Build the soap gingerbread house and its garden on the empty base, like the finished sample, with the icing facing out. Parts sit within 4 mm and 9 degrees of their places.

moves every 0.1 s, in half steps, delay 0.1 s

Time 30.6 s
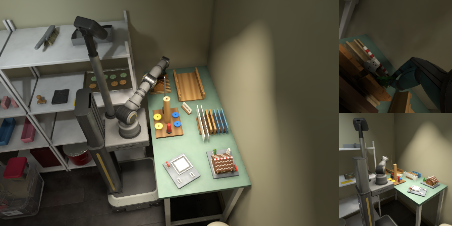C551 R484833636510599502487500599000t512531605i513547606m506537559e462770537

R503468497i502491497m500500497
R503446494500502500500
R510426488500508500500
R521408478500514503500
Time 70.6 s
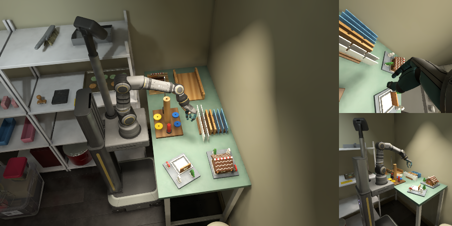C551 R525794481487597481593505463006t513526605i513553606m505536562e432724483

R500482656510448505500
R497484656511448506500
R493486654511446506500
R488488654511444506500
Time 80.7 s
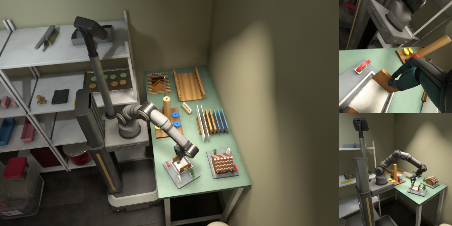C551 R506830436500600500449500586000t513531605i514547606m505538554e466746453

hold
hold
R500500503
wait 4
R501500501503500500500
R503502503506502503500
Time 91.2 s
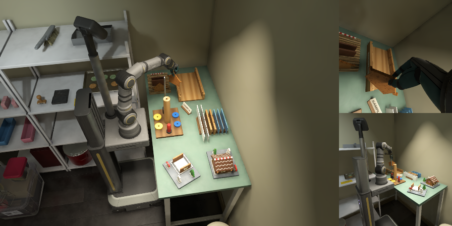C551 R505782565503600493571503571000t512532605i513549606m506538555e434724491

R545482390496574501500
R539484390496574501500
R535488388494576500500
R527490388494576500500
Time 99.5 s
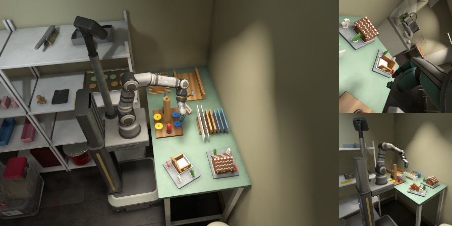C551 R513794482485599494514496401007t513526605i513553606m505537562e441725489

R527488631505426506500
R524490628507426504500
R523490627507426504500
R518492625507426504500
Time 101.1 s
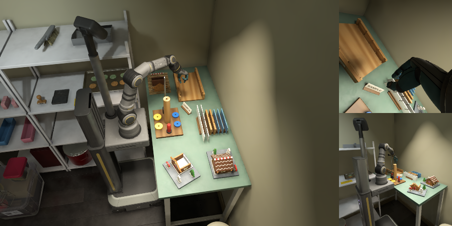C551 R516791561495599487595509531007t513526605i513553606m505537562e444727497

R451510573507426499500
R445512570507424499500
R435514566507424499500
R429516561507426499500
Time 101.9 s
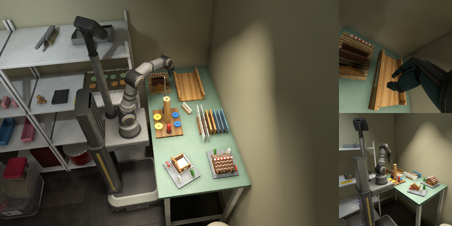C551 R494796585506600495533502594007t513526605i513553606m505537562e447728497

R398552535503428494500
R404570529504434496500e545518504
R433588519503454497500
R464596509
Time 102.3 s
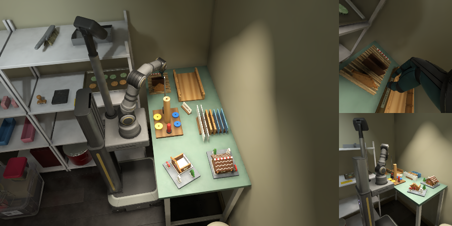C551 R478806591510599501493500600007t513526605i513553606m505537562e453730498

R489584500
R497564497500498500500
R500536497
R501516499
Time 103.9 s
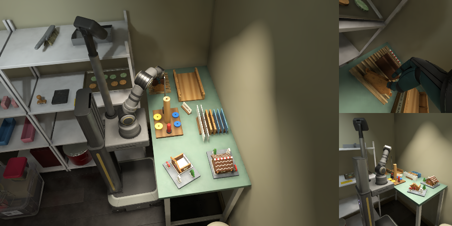C551 R475821592510599502486500599007t513526605i513553606m505537562e459734501

R500530500t500504500i501496500
R501526499t500506500i501494500
R501518499t500506500i501493500
R501510499t500506500i500493500
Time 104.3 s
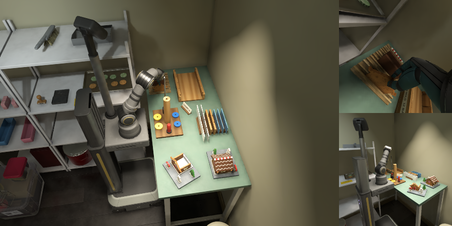C551 R475826592510599501487500599000t513530605i514549606m505537562e461736503

Rt500502499i500496499
Rt501506497i501494497m500500499
Rt501508497i502493497m500500497
Rt500509497i501493497
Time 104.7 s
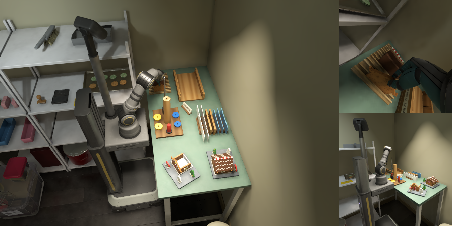C551 R475827592510599501487500599000t513531604i514547605m505537561e461736503

Rt500508498m500500497
R501494499i501492498m500500497
R501484499
R501468499
R500448497m500500498
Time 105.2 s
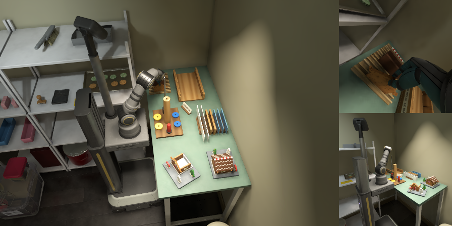C551 R475826592510599501487500599000t513531605i514547606m505537557e461736503

R500426497
R503404497
R512386495499502501500
R523370489
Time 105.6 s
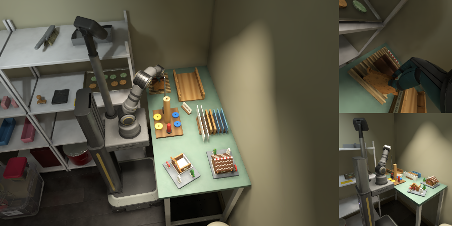C551 R475813592510599501487500599000t512531605i514547606m505537556e454731498

R540366476497506503500
R555368459496510504500
R569380439494514505500
R576396421494516505500
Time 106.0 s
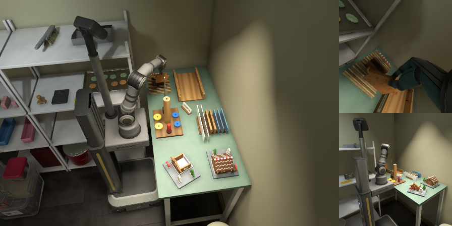C551 R482791588509600499491501600000t512531605i514547606m505537556e448728493

R581414402496520504500
R583430390494522503500t502508498m500500499
R581448378494526503500
R577464371494528503500
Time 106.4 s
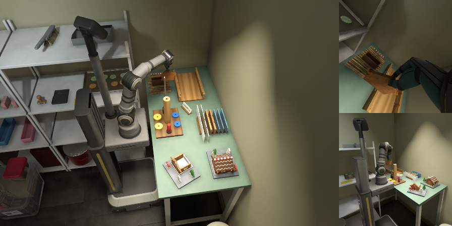C551 R495777572506600496502504600000t512531605i514547606m505537555e441725490

R573480367496530501500
R568494362496530501500
R563506359496532498500
R560516356496534498500
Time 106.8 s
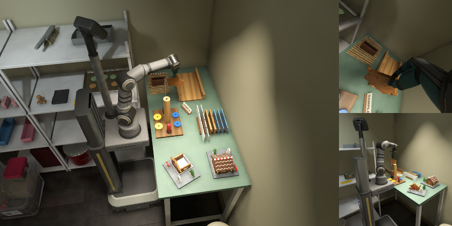C551 R507774550504600493519506598000t513531605i514547606m505537555e434724489

R553528357497536497500
R549538359497536497500
R542546360499536496500
R537552358499536496500
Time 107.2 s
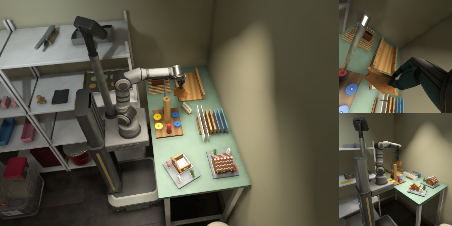C551 R516779526504599491539507592000t513531605i514547606m505537555e430724488

R530556360500534497500
R525560359500534497500
R520562361500532497500
R515564360500532494500
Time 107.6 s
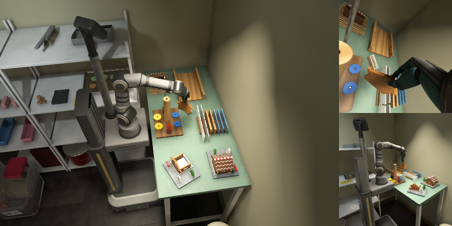C551 R521788502504599490557506582000t513531605i514547606m505537555e430724487

R512564360502530496500
R509564360502528496500
R506564360500526497500
R505562359500526497500
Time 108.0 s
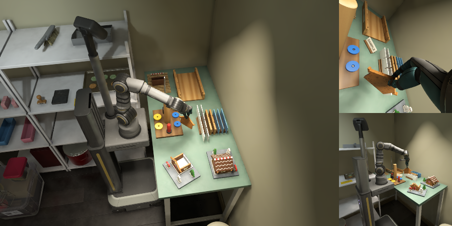C551 R522798482505599491569503573000t513531605i514547606m505537555e433724484

R502562359500526497500
R501560360502524496500
R500558366501522499500
R499554375501518499500e538520438
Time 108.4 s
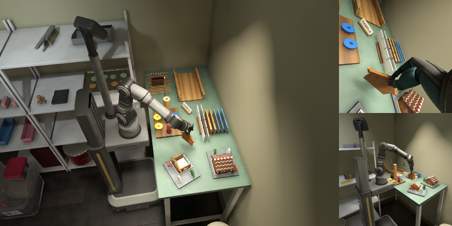C551 R522810456505599491580501561000t513531605i514547606m505537555e442726474

R498546392501516499500
R499538411500512497500
R499532435499510499500
R500528459
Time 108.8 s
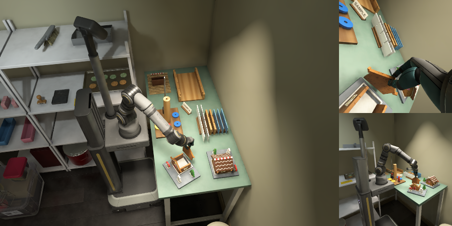C551 R522817439505600492584500554000t513531605i514547606m505537555e446729467

R499522479
hold
hold
hold
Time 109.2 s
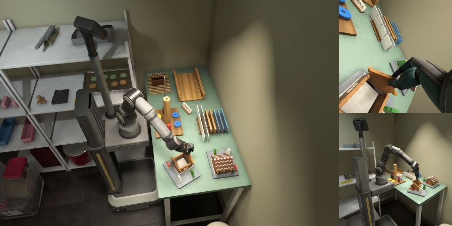C551 R522821434505599491586500552000t513531605i514547606m505537555e448731463

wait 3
R501500501
R503500503
hold
hold
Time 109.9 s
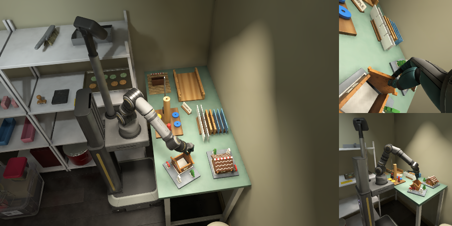C551 R522821434505599491586500552000t513531605i514547606m505537555e448731463

hold
R500500500501502499500
R496500496503506497500
R492502494504510493500
R492506494504512493500
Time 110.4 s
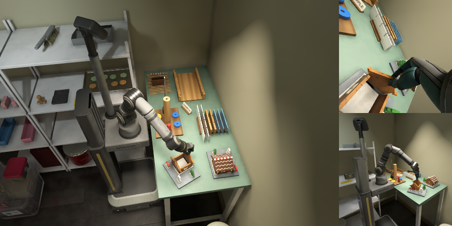C551 R522821434506599492587499550000t513531605i514547606m505537555e448731463

R494510497
R499512499
R500512500t503508498
R500512500
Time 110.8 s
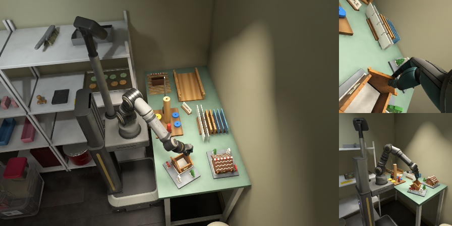C551 R521823433509599493589496546000t513531605i514547606m505537555e447731463

R500512500
R500512500
hold
R501502499
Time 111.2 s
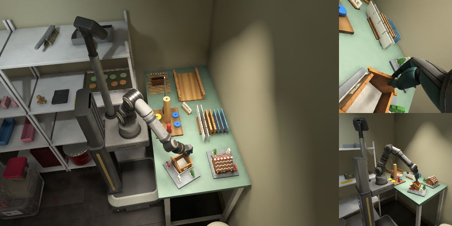C551 R521825433509599493589496546000t514531605i514547606m505537555e448731461

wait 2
Rt501506498i501494498
R500498500t500502499i500498499
R500496500t500499500i500501500
Rt500499500i500501500
R501496501t501498500i500502500
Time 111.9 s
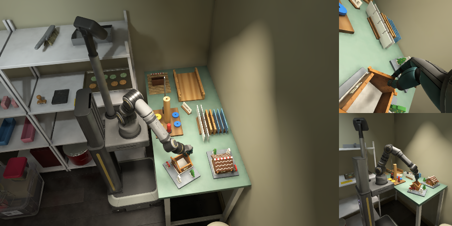C551 R521825433509599493589496546001t513530605i514549606m505537555e448731462

R503494500t501498500i500502500
R503486500t500495500i499505500m500500501
R501474501t499493499i499508499m500499503
R500456508m500498504
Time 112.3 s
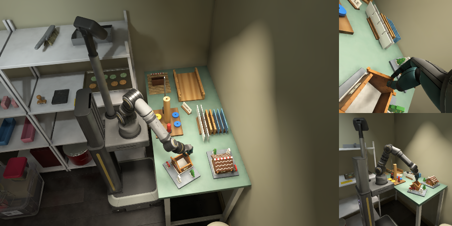C551 R521823433509599493589496546005t514526605i514552606m505537555e448731462

R501442521500498500500t499501500i499500500m500498504
R504438554499494501500t500502500m500499503
R510442589497490503500i500497500
R516450622496484504500t500501500
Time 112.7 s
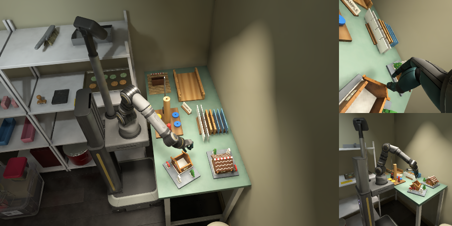C551 R521813440508599492587496548007t513525605i513554606m505535560e443727470

R521454639496482504500m500501501
R523456648496478504500m500501501
R525458649494478503500m500501501
R526462651494478503500m500501501
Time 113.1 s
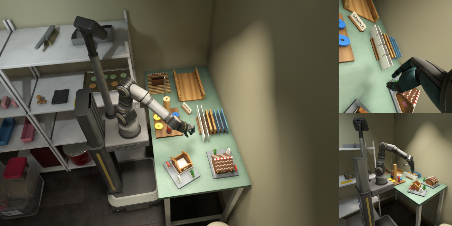C551 R525806464507599490581500558007t513525605i513553605m505536561e438725479

R526464651496478504500m500501501
R526464651496476504500m500501501
R523466651496476504500
R522468652496474504500
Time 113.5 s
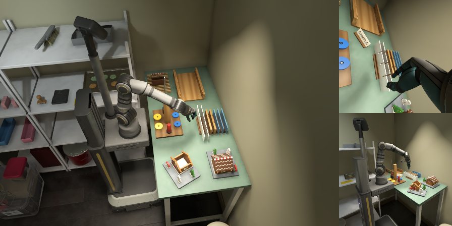C551 R529800487506599488574504567007t513525605i513553605m505537562e436724483

R519470652497474503500
R515470653497474503500
R510472655499474501500
R503474656500472503500
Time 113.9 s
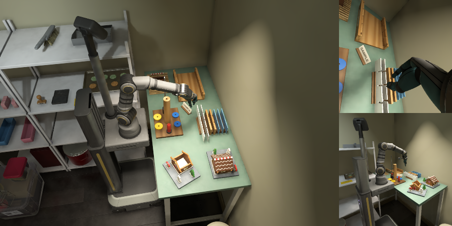C551 R532795512506599486563507577007t513525605i513553605m505537562e440725484

R497476656500472503500
R489478652500470503500
R481480652501470501500
R468484650503468500500
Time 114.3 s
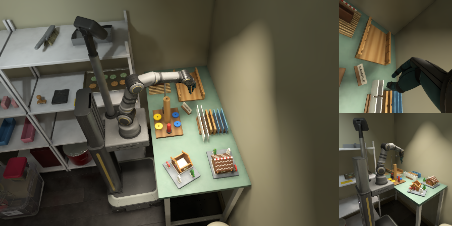C551 R531791538507599486549509587007t513525605i513553605m505537562e448727486

R457488647503468497500
R443494644503466497500e533518529
R430498639506466497500
R419504630506466497500
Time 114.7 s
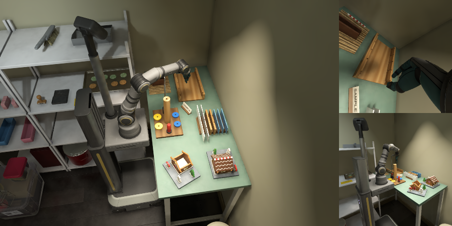C551 R524790563510599489532508594007t513525605i513553605m505537562e455730491

R409508623507468496500
R398516614507468493500
R390524605507468493500
R384536595507470493500
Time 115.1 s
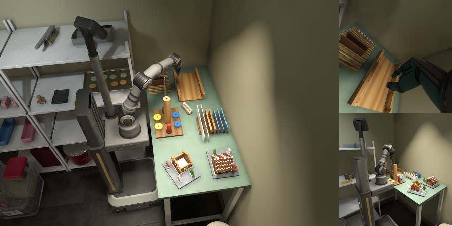C551 R508791585514599494514504599007t513525605i513553605m505537562e457732496

R382546588509472495500
R381560578509474495500
R386572568507476493500
R396590559507478493500
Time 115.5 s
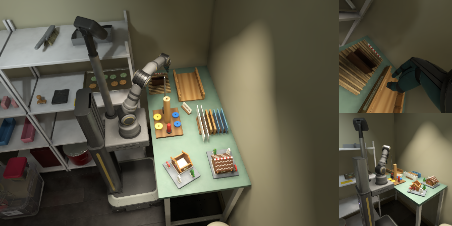C551 R489800600518598501498499600007t513525605i513553605m505537562e456733502

R411604548506480495500
R435610533504486496500
R458604520503492497500
R478584509
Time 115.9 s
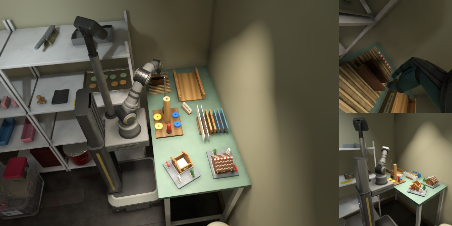C551 R475817608521598506487497599007t513525605i513553605m505537562e456736510

R490560501
R499534499
hold
hold
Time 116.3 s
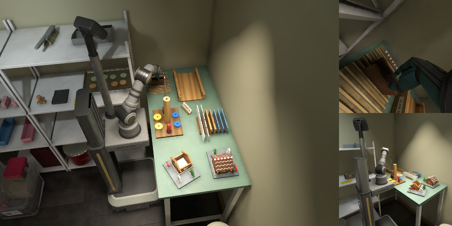C551 R473827609522597506486496599007t513525605i513553605m505537562e456739515

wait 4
R502498496
hold
hold
R500498497
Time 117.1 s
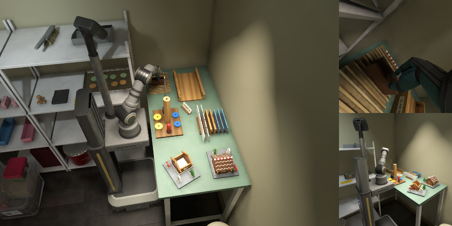C551 R473827609522597506486496599007t513525605i513553605m505537562e456739515

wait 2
R500506500500498500500
R497514500
R497522500
R499524499t500504500i500497500
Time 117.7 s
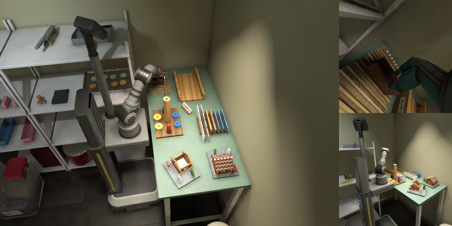C551 R472829609522597506486497599007t513525605i513553605m505537562e457740516

R501520499t499506500i500495500
R501514499i500495500
Rt500506500i501494500
Rt500506500i501494500
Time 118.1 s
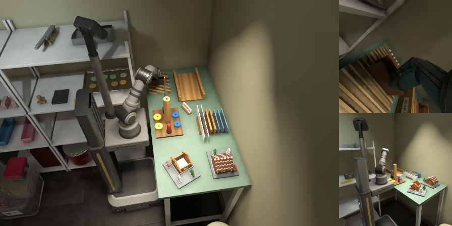C551 R472832609522597507486497599000t512530605i513549606m505537562e457741517

Rt501503499i501496499
Rt501507497i501493497m500500498
Rt501508496i501492496m500500497
Rt501511497i501490497
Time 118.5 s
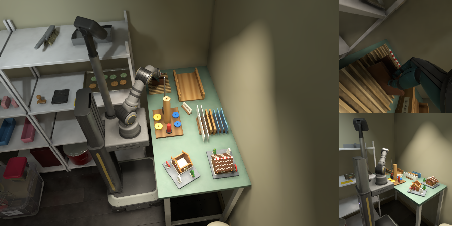C551 R472832609522597506486497599000t513531605i514548606m505537561e457741518

R500494497t501510497m500500497
R500484497
R501466499
R503446497m500500497
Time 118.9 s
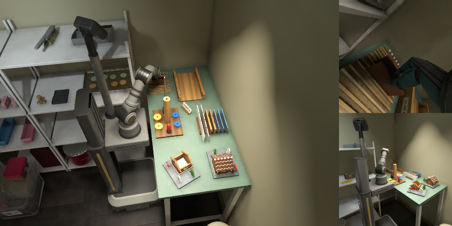C551 R472830609522597507486497599000t512532605i513548606m505537558e457740517

R509422495497500500500
R519402494
R535388484496498501500m500500498
R555378474497496503500
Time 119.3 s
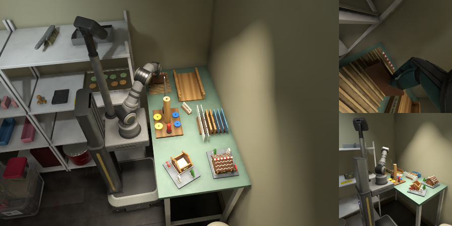C551 R474818608522597505486498599000t512532605i513548606m505537555e456737513

R575380457496492504500
R590388444496490504500
R600404428494488503500
R606420415496488504500
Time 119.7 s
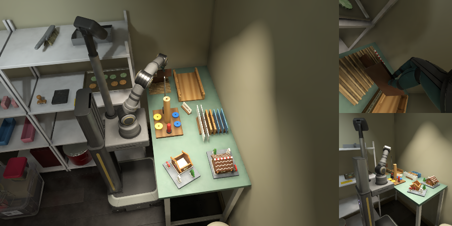C551 R488797600520598504481500598000t512532605i513548606m505537554e460735501

R605436399496488504500
R602450386497488506500
R595462376498486504500
R585474369498486504500
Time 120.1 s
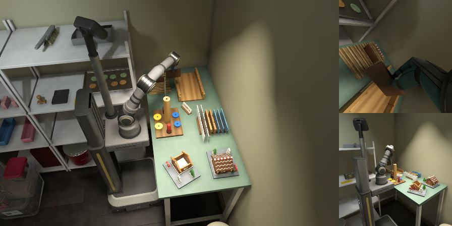C551 R505788582517598503473501596000t512532605i513548606m505537554e463735491

R574484360500486503500
R563494354500488503500
R550502349501488504500
R539508346501488504500
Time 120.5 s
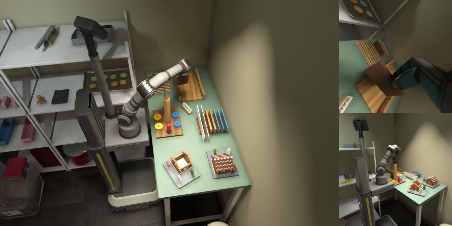C551 R515786562516599505467500594000t512532605i513548606m505537554e464735483

R529512344503490503500
R521516341503490503500e477500428
R511520342506490503500e474502431
R505526342506492503500e473506433
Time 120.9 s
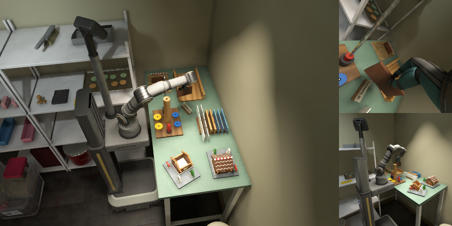C551 R520787536514599508461498592000t512532605i513548606m505537554e460734471

R498528343506492503500e468506439
R493530343506492503500
R488532344506492503500
R486534344506494503500
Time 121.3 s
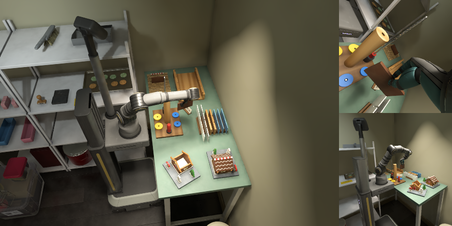C551 R520792510512598513457493590000t512532605i513548606m505537554e455735460

R481538345506494503500
R477538346507494502500
R474540346507494502500
R473540348508494503500
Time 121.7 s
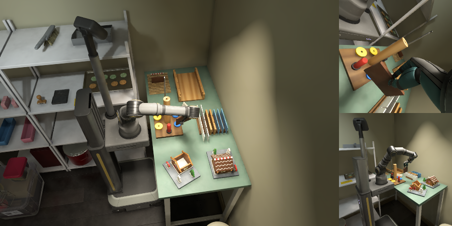C551 R516798481511598519453488587000t512532605i513548606m505537554e449739448

R471542349508496503500
R470544350508496503500
R471544357507496502500
R473544369507496502500
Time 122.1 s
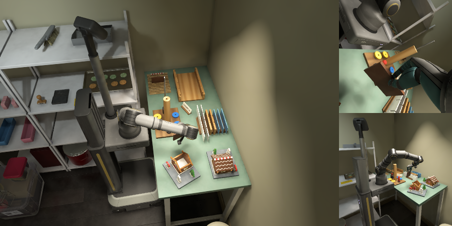C551 R511805456510596525451483585000t512532605i513548606m505537554e448746439

R477540385506496500500
R482536405504496502500
R488532429
R493528457501498501500
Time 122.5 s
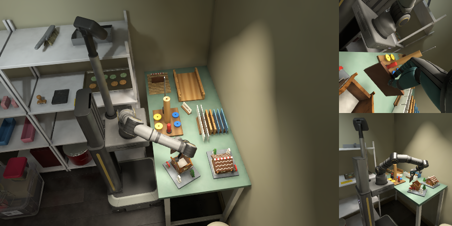C551 R507812439509595529449480584000t512532605i513548606m505537554e448754433

R496522479
hold
hold
hold
